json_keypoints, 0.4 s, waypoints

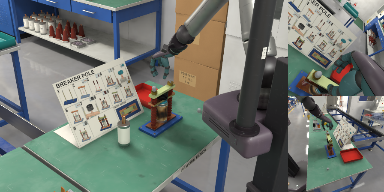R 534 129 1081, 0 0 -100, 91 42 0, 36, tips 15 22 124, 24 72 125, 6 72 125, -10 40 66, -22 39 60. Camera -733 795 1756, 80 -37 -48, -42 -91 1
{"arm": {"points": [534.2, 128.7, 1201.3, 508.7, 117.2, 1081.3, 559.1, 140.5, 1081.2], "thumb": [14.9, 21.6, 124.3], "index": [23.9, 71.9, 125.5], "middle": [6.0, 72.2, 125.3], "ring": [-10.0, 39.8, 65.8], "little": [-21.6, 38.6, 59.8]}}

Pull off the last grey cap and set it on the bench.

{"arm": {"points": [529.0, 153.8, 1181.3, 503.0, 141.5, 1061.4, 554.1, 165.1, 1061.1], "index": [23.9, 72.0, 125.5], "middle": [5.8, 72.3, 125.3], "ring": [-10.0, 39.7, 65.7], "little": [-21.4, 38.6, 59.8]}}
